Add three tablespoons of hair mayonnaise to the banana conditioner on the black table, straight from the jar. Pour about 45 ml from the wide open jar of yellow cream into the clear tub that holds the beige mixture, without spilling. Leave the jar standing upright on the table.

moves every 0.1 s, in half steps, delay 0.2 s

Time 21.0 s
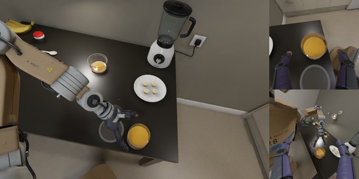C555 R537581220428519566559467574126t500426646i500574647e584609136 L511634291563576483474500404126t500574646i500426647e419562320

L486458502
L494480500
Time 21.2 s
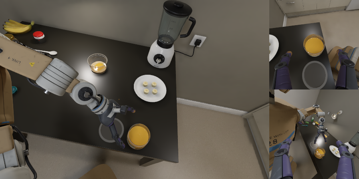C555 R537580220428519566559467574126t500426646i500574647e584609136 L507626292563576483474500404126t500574646i500426647e411562317

L498490499
hold
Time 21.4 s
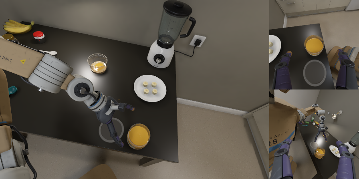C555 R537580220428519566559467574126t500426646i500574647e584609136 L506623292563576483474500403126t500574646i500426647e409561316

hold
L498498499
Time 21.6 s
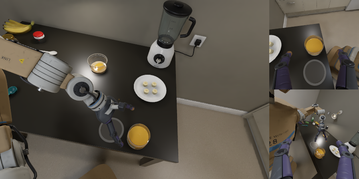C555 R537581220428519566559467574126t500426646i500574647e584609136 L506623292562576483474500403126t500574646i500426647e408561316

hold
hold
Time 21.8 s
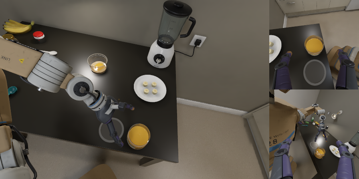C555 R537580220428519566559467574126t500426646i500574647e584609136 L506623292562576483474500403126t500574646i500426647e408561316

hold
hold
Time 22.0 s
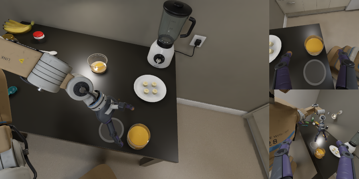C555 R537580220428519566559467574126t500426646i500574647e584609136 L506623292562576483474500404126t500574646i500426647e408561316

hold
hold
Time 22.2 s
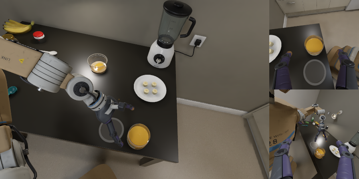C555 R537580220428519566559467574126t500426646i500574647e584609136 L506623292562576483474500404126t500574646i500426647e408561316

hold
hold
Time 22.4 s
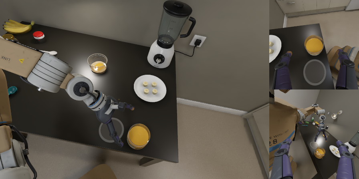C555 R537580220428519566559467574126t500426646i500574647e584609136 L506623292562576483474500404126t500574646i500426647e408561316

hold
hold
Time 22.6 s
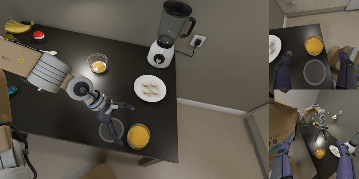C555 R537580220428519566559467574126t500426646i500574647e584609136 L506623292562576483474500404126t500574646i500426647e408561316

hold
hold
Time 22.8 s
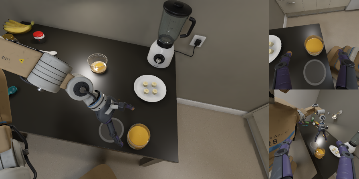C555 R537580220428519566559467574126t500426646i500574647e584609136 L506623292562576483474500404126t500574646i500426647e408561316

done
